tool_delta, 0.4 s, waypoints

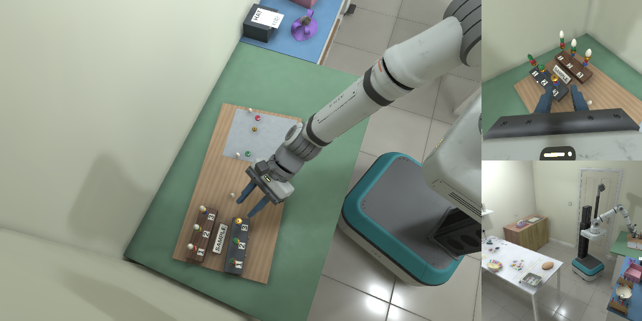R -22 787 210, -59 65 -47, -63 0 78, 35. Camera 900, -4 92 39, 100 5 0

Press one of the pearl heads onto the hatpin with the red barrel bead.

R466564505487516510497
